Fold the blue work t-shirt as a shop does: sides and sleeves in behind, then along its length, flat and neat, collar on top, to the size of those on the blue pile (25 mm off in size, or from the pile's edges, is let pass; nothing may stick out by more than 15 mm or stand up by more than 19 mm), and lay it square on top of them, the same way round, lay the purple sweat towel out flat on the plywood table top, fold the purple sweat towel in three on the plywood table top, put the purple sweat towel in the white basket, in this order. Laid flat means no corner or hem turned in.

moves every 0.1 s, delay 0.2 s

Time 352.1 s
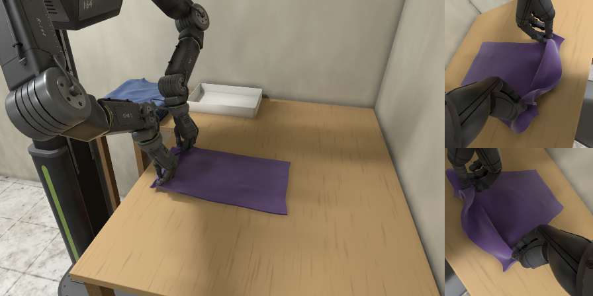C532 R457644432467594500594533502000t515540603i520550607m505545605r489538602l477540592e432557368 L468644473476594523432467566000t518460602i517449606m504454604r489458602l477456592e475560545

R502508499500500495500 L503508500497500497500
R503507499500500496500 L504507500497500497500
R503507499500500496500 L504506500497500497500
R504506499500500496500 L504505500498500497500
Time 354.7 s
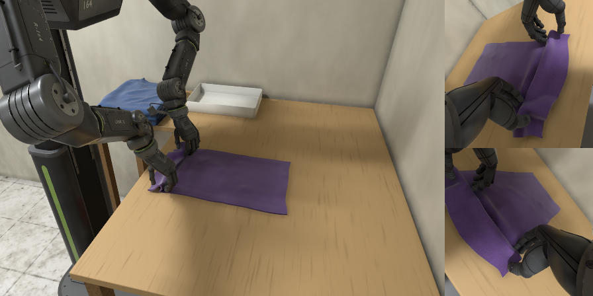C532 R457648431476597500597524502026t512520605i517559605m503559605r489559602l477561592e428560368 L468648475482597517430475568027t513480604i518441605m504441605r489440602l477439592e471561547

R495498501t500498500i500501500m500501500r500501500l500501500 L497497502t500502500i500498500m500498500r500498500l500498500
R496495501500500499500t500495500i500504500m500505500r500504500l500504500 L497495502499499499500t500504500i500496500m500496500r500496500l500496499
R498492501500500498500t500499500i500502500m500502500r500501500l500501500 L498493501498498498500t500502500r500498500
R499489500500500497500t500497500i500504500m500504500r500504500l500504500 L498489502497497497500t500503500i500497500m500497500r500497500l500497500
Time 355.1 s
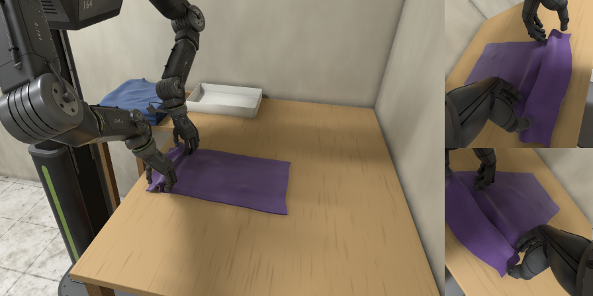C532 R456647431476597500597524502035t512515605i518563605m503563605r489564602l477565592e428559368 L467647475482597517430475568036t512485604i518436605m504436605r489436602l477434592e471561548

R499486501500500496500i500502500m500501500r500502500l500502500 L499486502497496496500
R498484501500500495500t500497500i500503500m500503500r500503500l500503500 L499484502497495496500t500503500i500498500m500498500r500498500l500498500
R498482501500500494500 L498482502497495495500i500498500m500498500r500498500l500498500e497496509
R498480501500500493500t500497500i500503500m500503500r500503500l500503500 L498480503496495495500t500503500i500497500m500498500r500498500
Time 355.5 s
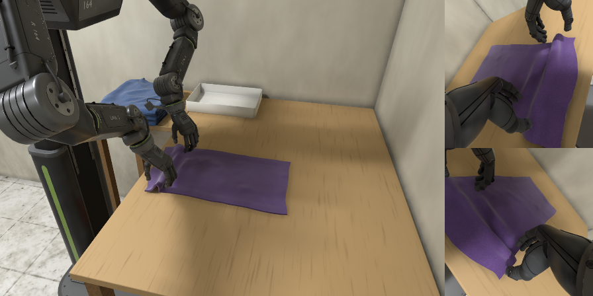C532 R456644431480598500598520502041t512513605i518566605m503566605r489567602l477569592e427559367 L467644476485598514427480566042t512488604i518434605m504433605r489433602l476431592e469561551

R498479502500500493500 L498479504496494494500m500498500r500498500l500498500
R498478502500500493500t500497500i500502500m500502500r500503500l500502500 L498478504496494494500t500502500i500498500m500498500r500498500l501498500
R499478503500500493500i500502500m500502500 L498478505496494494500t500502500i500498500m500498500r500498500
R499479503500500493500t501498500i500502500m500502500r500502500l500502500e499496495 L499479505496494495500t500502500i500498500m500498500r500498500l500498500
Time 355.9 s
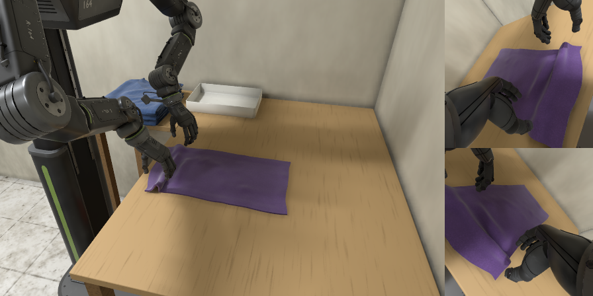C532 R456637432487599500599513502047t512510605i518569605m503569605r489570602l477572592e425557364 L467637477490599509422487562047t512490604i518431605m503431605r489431602l476429592e468559555

R499480503500500494500t501498500i500502500m500502500r500502500 L499480505496494495500t501502500i500498500m500498500r500498500
R498482502500500494500i500502500m500502500l500502500 L499482504496495495500t501502500i500498500m500498500r500498500l500498500
R499483502500500495500t500498500i500502500r500502500 L499483504496496495500t500502500i500498500m500498500r500498500
R498486502500500496500 L498486504497496496500
